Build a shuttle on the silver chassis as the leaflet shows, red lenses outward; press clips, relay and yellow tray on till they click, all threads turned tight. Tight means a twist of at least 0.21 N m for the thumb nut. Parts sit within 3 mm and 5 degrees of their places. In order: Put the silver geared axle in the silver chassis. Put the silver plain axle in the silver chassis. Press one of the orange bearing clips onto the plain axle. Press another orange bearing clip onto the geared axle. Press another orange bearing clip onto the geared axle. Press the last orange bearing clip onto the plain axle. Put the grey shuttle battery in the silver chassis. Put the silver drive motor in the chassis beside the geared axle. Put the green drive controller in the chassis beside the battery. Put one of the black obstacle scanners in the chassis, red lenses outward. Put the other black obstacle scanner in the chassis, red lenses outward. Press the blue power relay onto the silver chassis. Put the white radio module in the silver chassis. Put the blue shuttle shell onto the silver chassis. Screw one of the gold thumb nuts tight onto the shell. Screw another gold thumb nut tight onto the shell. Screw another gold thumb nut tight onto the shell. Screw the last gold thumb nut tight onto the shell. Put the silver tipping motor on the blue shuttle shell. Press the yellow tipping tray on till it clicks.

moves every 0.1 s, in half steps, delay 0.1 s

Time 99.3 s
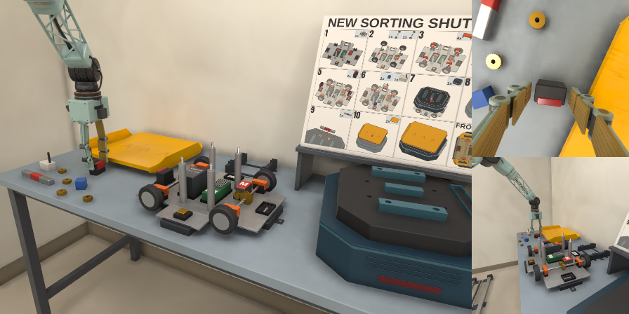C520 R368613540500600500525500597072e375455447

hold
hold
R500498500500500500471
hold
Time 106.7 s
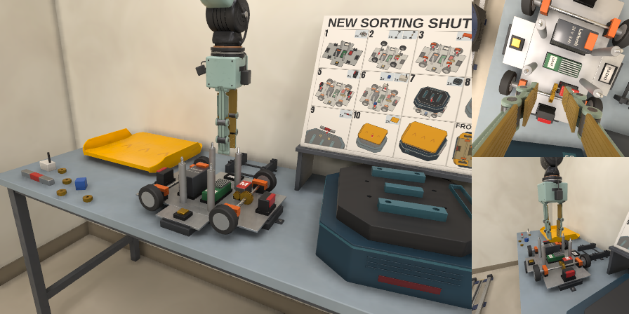C520 R491569472501600501528499596048e447406396

R374490538498486503500
R374498535498486503500
R375506533499486504500
R374512535499486504500
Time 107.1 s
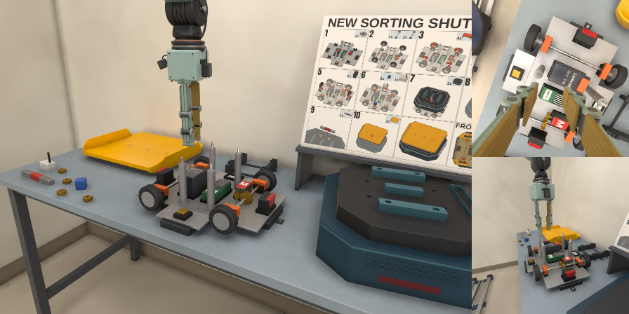C520 R465567479502600500518500598048e432402399

R374516535499486504500
R374522535500486503500
R377526534502486504500
R377530534502486504500
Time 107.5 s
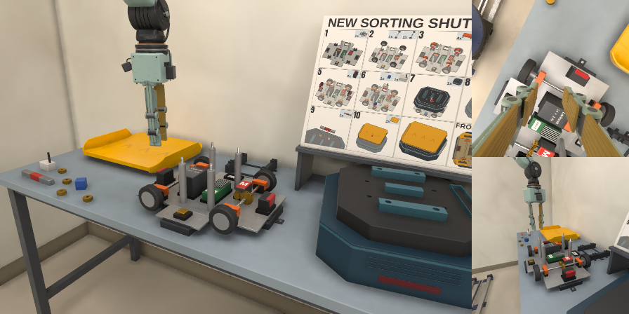C520 R439570486502600500508500600048e417402405

R378534535500486503500
R378536535500486503500
R378540535502486504500
R382544533502486504500
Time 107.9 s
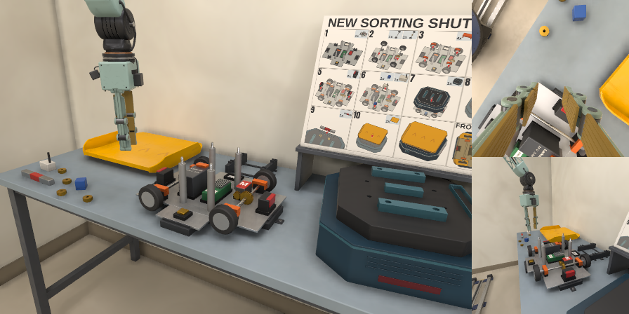C520 R413577493502600499498501600048e403406412

R383550532502486504500
R386554531502486504500
R389560531502486504500
R392566530502486504500
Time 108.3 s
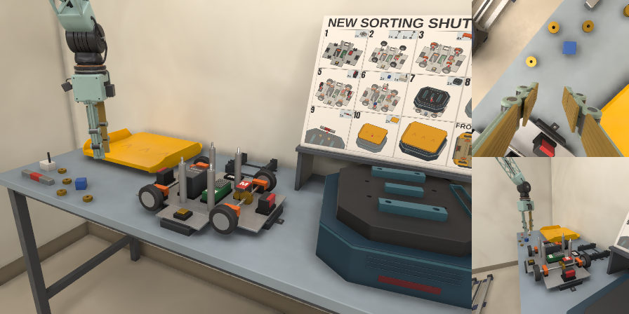C520 R388588500502600499488501599048e389414421

R403574529502486504500
R416576524502488504500
R447566516
R475546507
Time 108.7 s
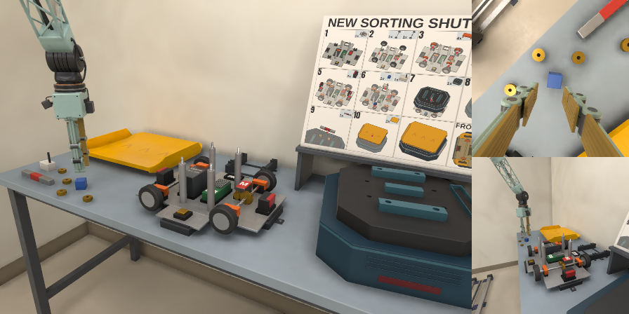C520 R369603505501600498479502598048e376426430

R493522503
R500508500503500502500
hold
hold
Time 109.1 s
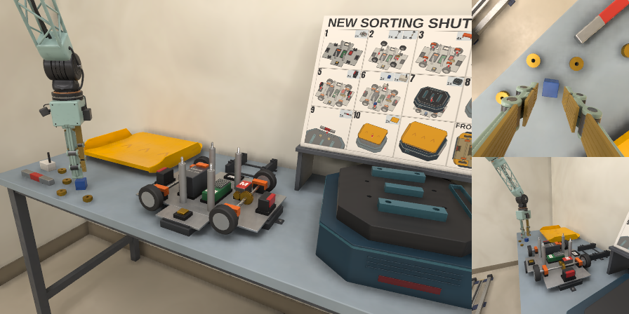C520 R367607505500600500478500598048e374430433

R500526500
R500548500500498500500
R500554500
R500538500
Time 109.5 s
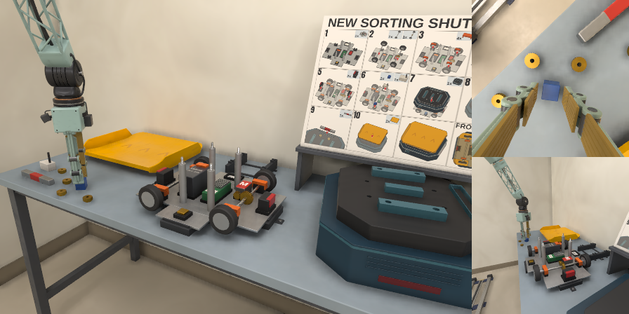C520 R367614505500600500478501597048e374433435

R501520498
R500508500
hold
R500498500500500500471
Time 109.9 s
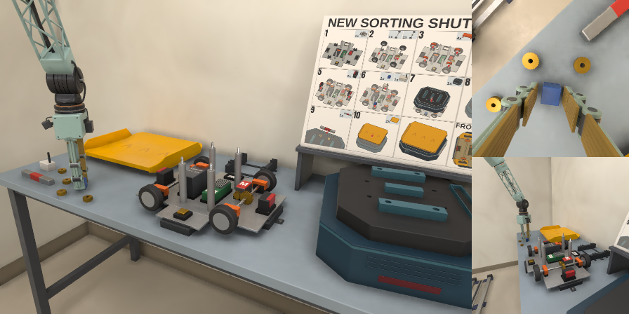C520 R367617505500600500478500597048e374437437

hold
hold
hold
hold
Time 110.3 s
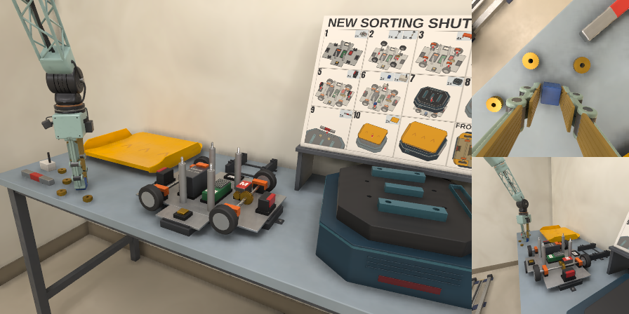C520 R367617505500600500478500597032e374437437

hold
hold
hold
R501482498
R509460494
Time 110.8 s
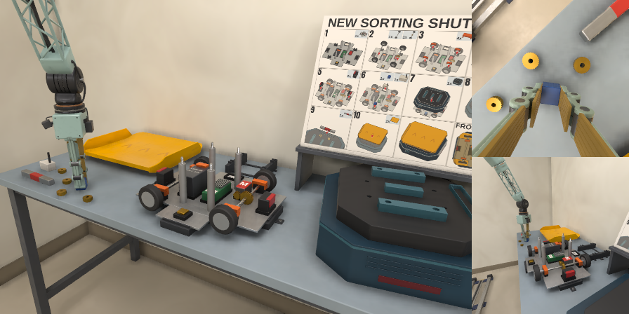C520 R367617505500600500478500597031e374437437

R533440482500506500500
R559436466500514500500
R581438453499518502500
R597440444497520500500
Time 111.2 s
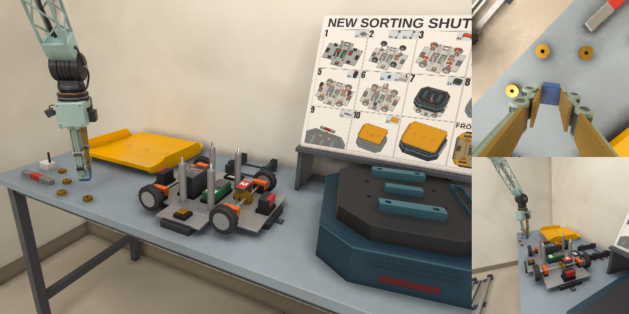C520 R376605500500600502484499599031e378427431

R604446442496522499500
R606450438496522499500
R606454438496522499500
R608458440496522499500
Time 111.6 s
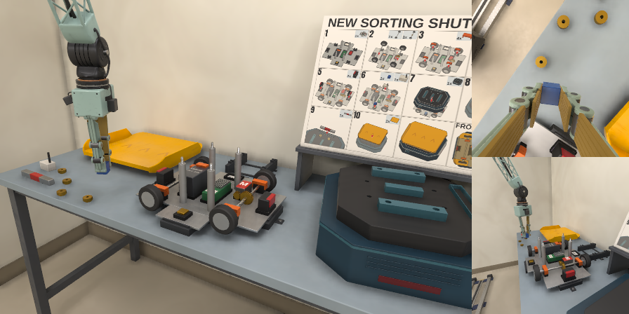C520 R398594488499600502499498600031e393414420

R609462438497522498500
R610468436495522496500
R612472438495522496500
R613476439497522498500
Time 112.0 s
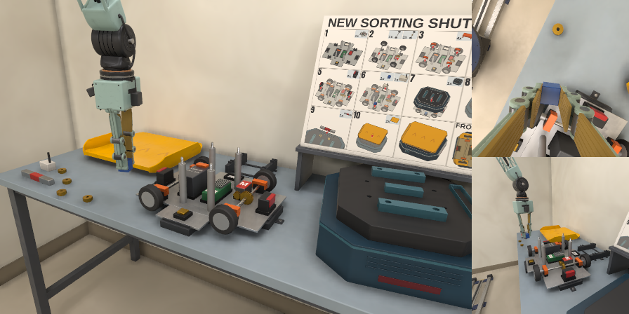C520 R421586475499600502516498599031e407404410

R613482436497522498500
R614490434497522498500
R613502436497522498500
R611514439495522496500
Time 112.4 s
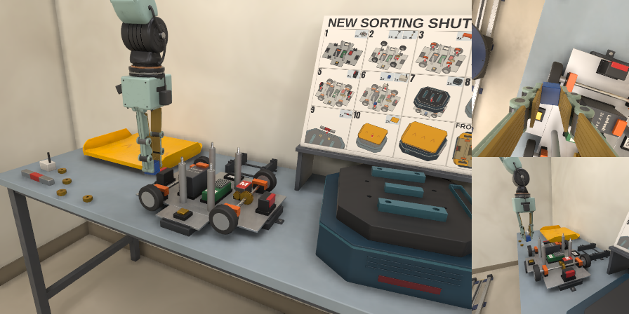C520 R445583462498600502531499595031e422399400

R596534446496520495500
R576550456498516496500
R549568474498512496500
R527574487498508496500
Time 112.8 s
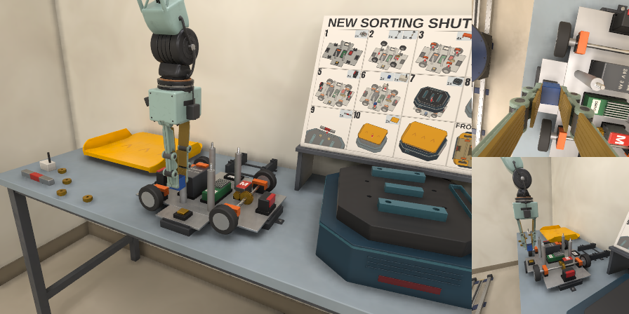C520 R463590451498600501544500590031e436402398

R511564495
R502542497
R500518500
R499508502
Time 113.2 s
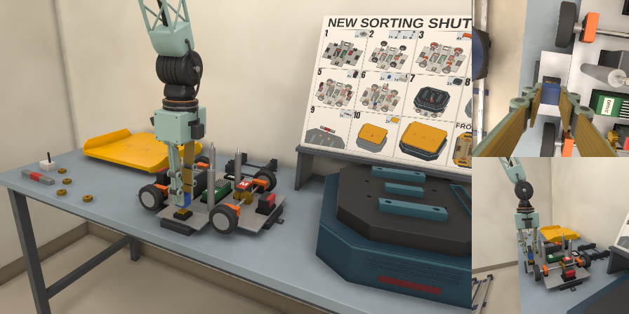C520 R465601450500600500546500589031e442410404

hold
hold
hold
hold
R500514500
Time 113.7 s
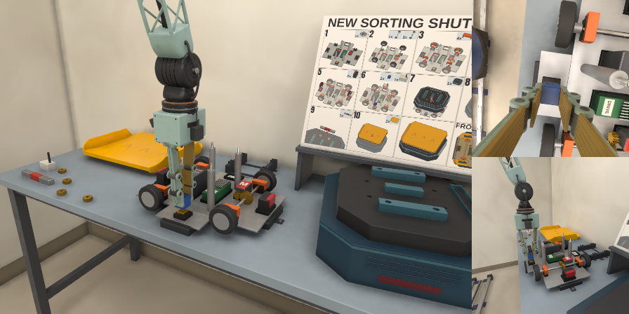C520 R465602450500600500546500589031e442411405

R500526500
R500528500
R500520500
R501518498
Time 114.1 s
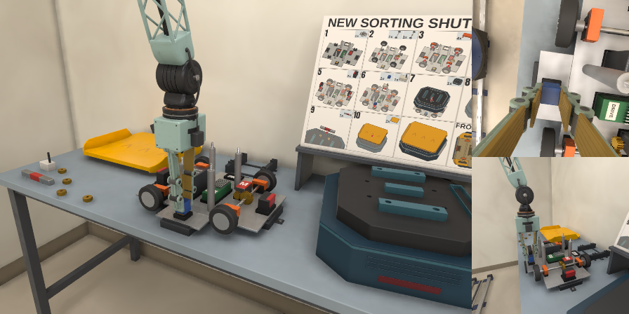C520 R465606450500600500546500589031e443414407

R501522498
R501520498
hold
hold
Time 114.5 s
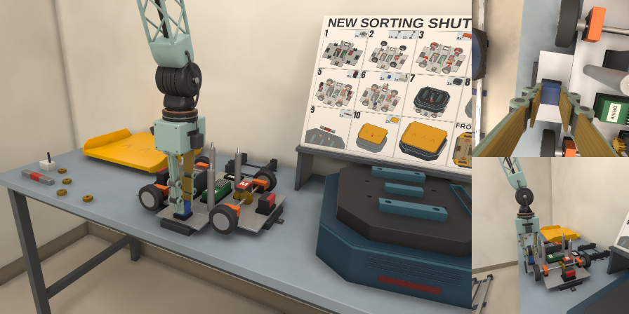C520 R465607450500600500546500589031e443415408

R501510498
R501508498
R501504498
R501502498
R501500498
hold
R501498498
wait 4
R501500498
R501502498
hold
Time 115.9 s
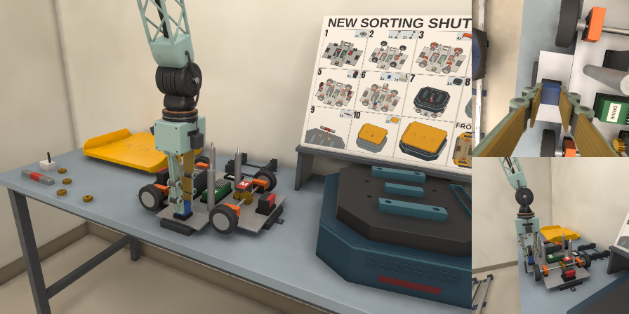C520 R465607450500600500546500589031e443415408

hold
hold
R501504498500500500517
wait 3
R500498500
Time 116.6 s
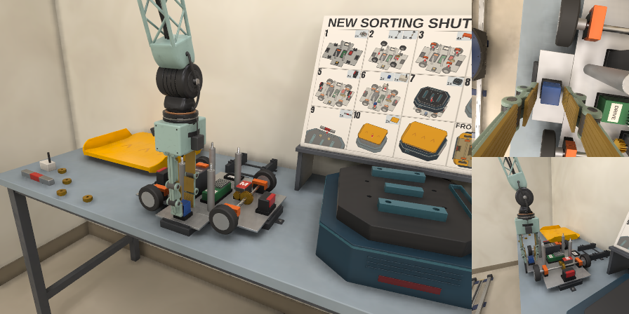C520 R465608450500600500546500589048e444415408

hold
R500488500
R500468500
R500436500
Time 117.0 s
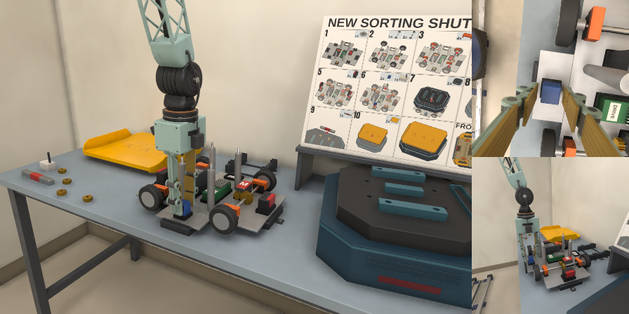C520 R465606450500600500546500589048e443414407

R499408502
R491394506
R477400515
R453414530497502500503
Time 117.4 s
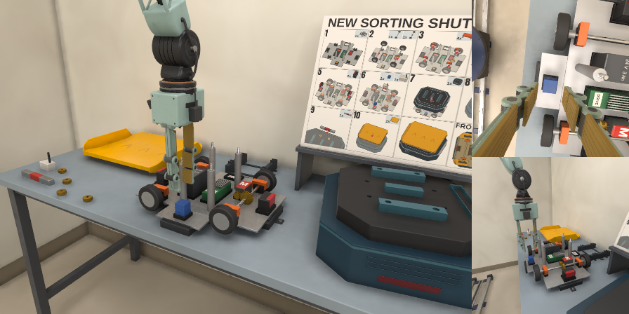C520 R464587451500600501546499589048e438403397

R430424546
R412438560
R400454566499502502500
R395470570
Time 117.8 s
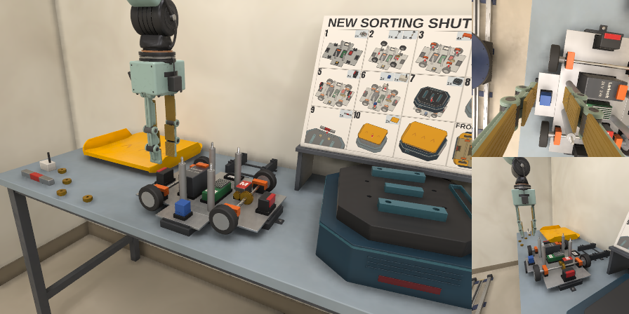C520 R449572460501600500547499588051e424394393

R392480570
R390488574
R390496571500502503500
R390500571
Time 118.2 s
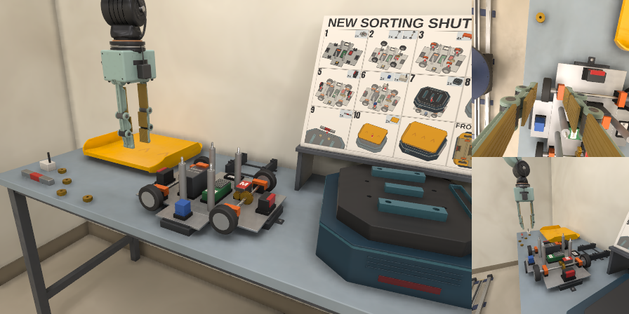C520 R426568475502600499548500588051e410395398

R390504574502502504500
R390508574
R390512574
R390516571
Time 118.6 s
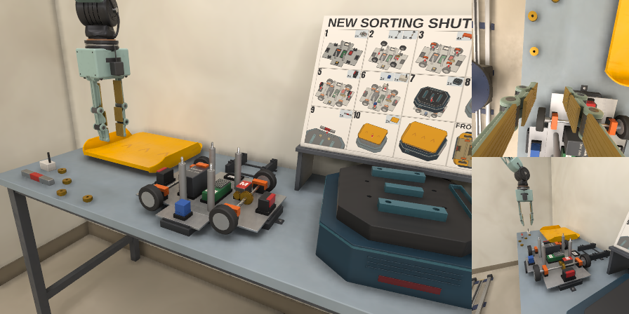C520 R403568490502600499549500587051e397400406

R389518572503502502500
R391518572
R391520572
R392524570504502505500
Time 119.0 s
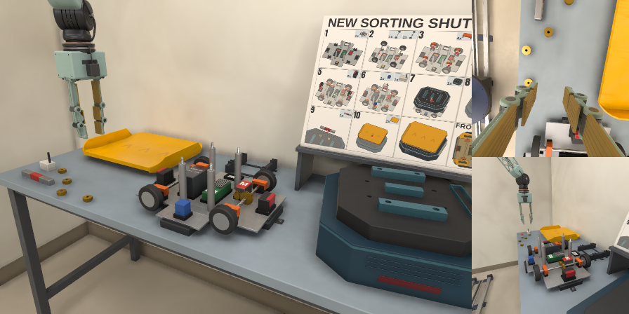C520 R380571504502600499550500587051e384408415

R392528570
R391530572
R392532570503500502500
R394532569503502502500
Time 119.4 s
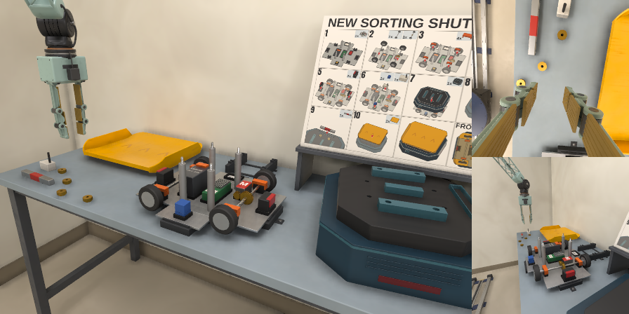C520 R358577519501600498551501586051e371420425

R395536570
R395540570
R395544570506502502500
R400550566
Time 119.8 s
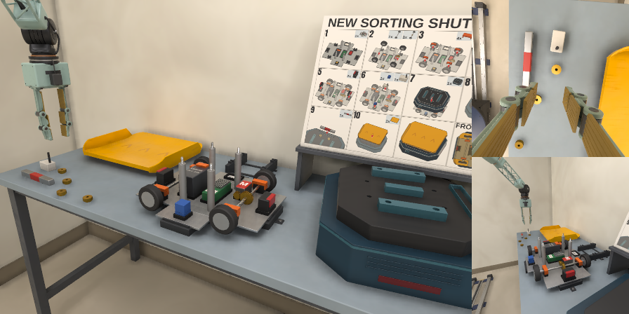C520 R336584533501600498552501586051e358436435

R407554561
R425554549505500504500
R451548534
R476532517
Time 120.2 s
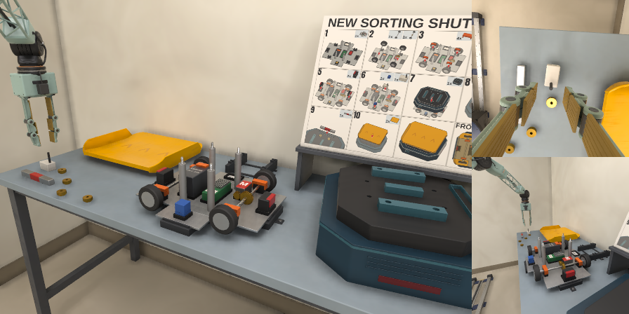C520 R318594544501600498553501585051e347456443

R493516507
R499504502
hold
hold
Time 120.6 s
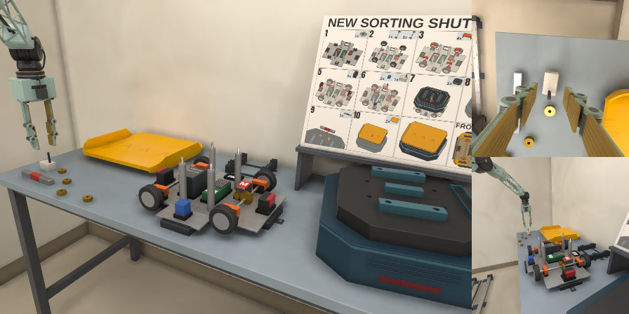C520 R316597545500600500553500585051e345460444

R500520500
R500540500
R500556500
R500558500
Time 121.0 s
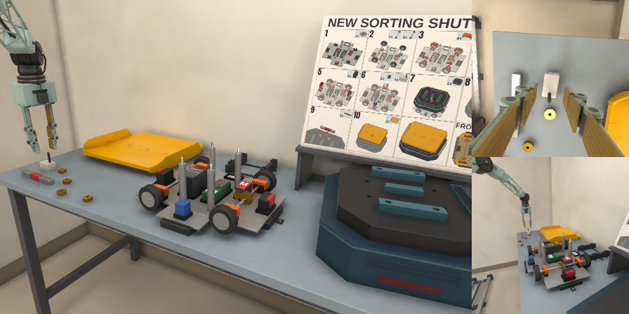C520 R316602545500600500553500585051e345462445

R499558502
R500554500
R500542500
R500526500
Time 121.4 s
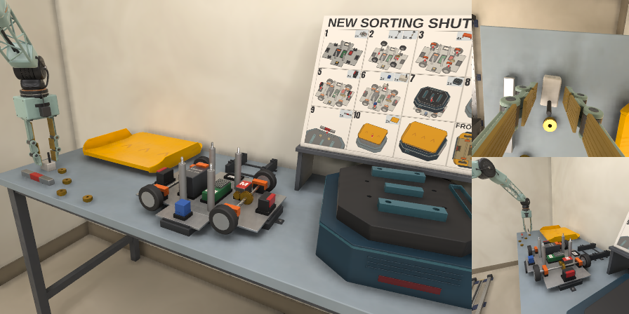C520 R316614545500600500553500585051e344469447

R500514500
hold
hold
R500500500500500500470
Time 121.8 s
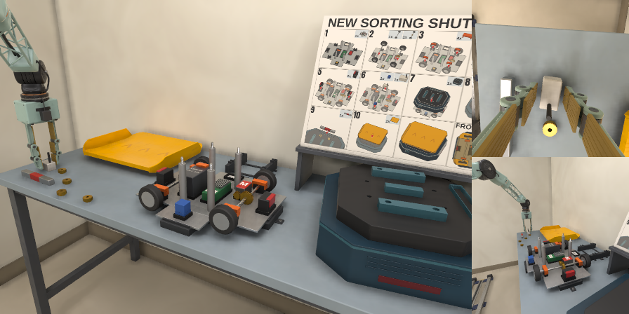C520 R316616545500600500553500585051e344471448

hold
hold
hold
hold
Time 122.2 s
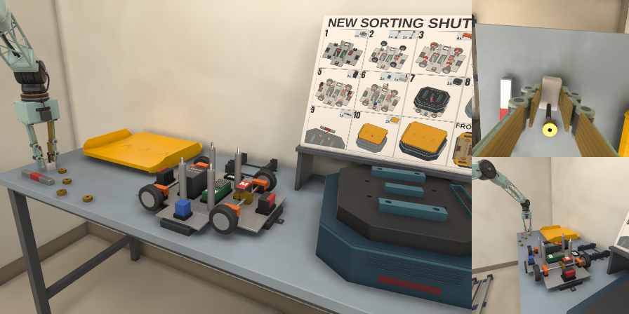C520 R316617545500600500553500585033e344471448

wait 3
R503480500
R508462499
R534442495
R561440490
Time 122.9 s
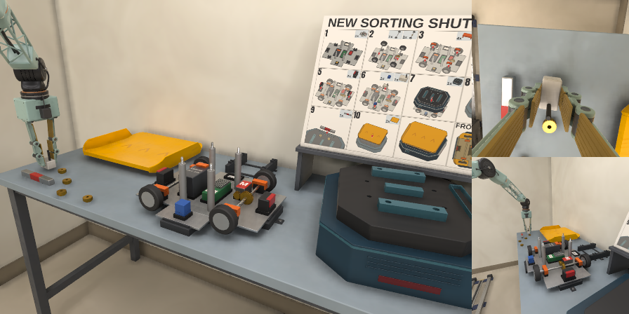C520 R317613545500600501553500585033e345468447

R589434486497498500500
R604434486
R611438484
R613442483
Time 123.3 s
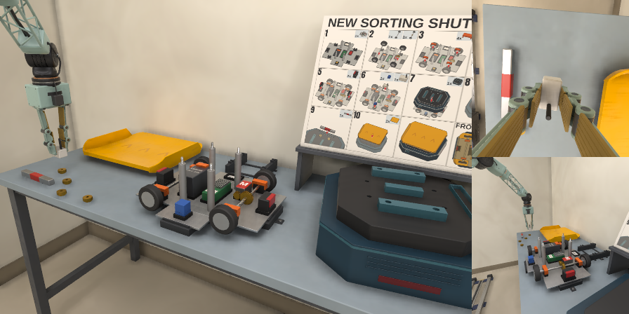C520 R334600543500600501552499586033e355453444

R613446483497498498500
R616448483
R616448483
R616452483
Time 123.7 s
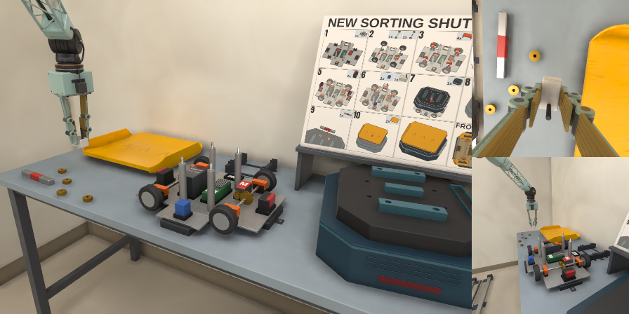C520 R357588539499600501551499586033e370441439

R619456482497498498500
R622456482
R620460481
R619462482
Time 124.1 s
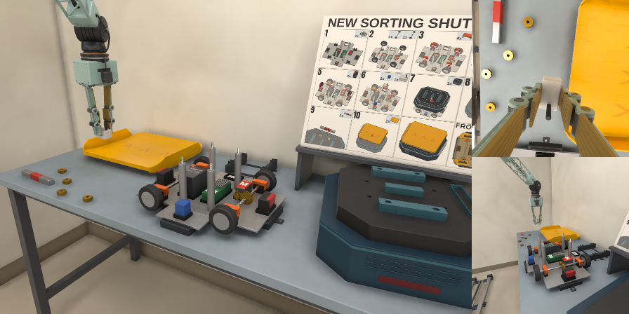C520 R382578536499600501550500587033e385432435

R621464483
R622466482498498499500
R623470480
R622472482500498497500
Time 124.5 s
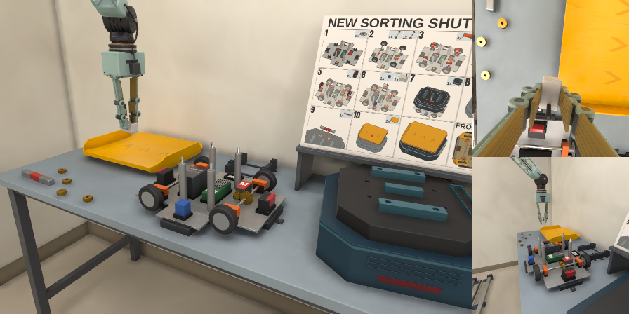C520 R408571532499600500549500587033e399426430

R623478483
R623480483
R624486481
R624490481500498497500
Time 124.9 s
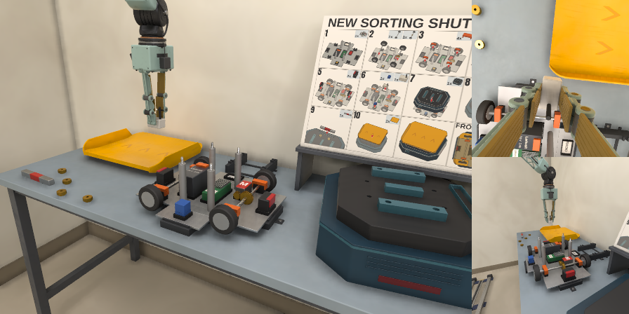C520 R434565529499600500549500587033e413424427

R624496481
R624504481
R624514481500500497500
R622524482
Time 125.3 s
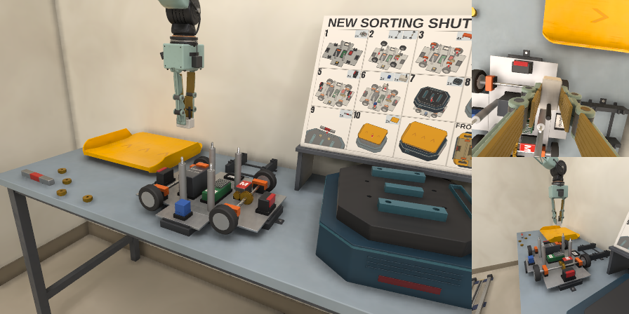C520 R460564525499600500548500588033e428426424

R619538482500498497500
R612554482
R598574487
R583590488
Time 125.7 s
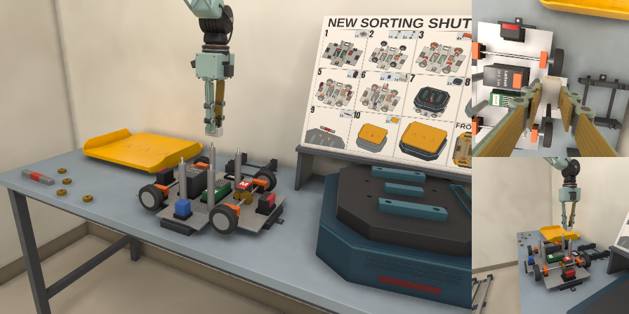C520 R485572521499600499547501588033e443435425

R563604491
R544608494504498495500
R524594498
R508570499
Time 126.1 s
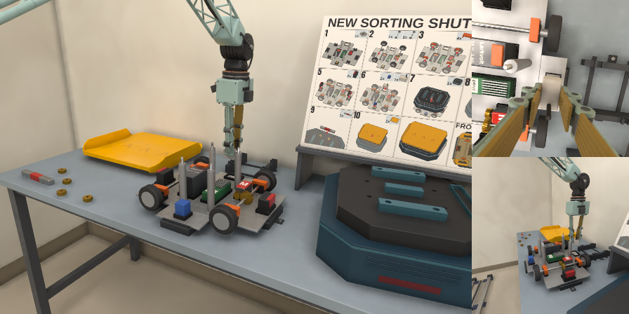C520 R500592519499600499546502589033e454449429

R499542502
R496522502
R497508500
hold
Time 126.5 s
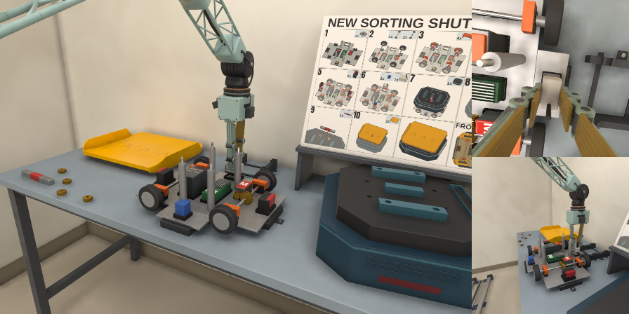C520 R501603519500600500546500589033e455454431

hold
hold
R500514500
R500528500
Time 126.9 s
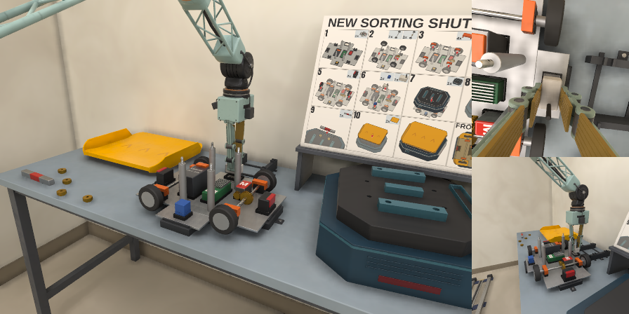C520 R501604519500600500546500589033e455454431

R500534500
R500526500
R500514500
R500506500
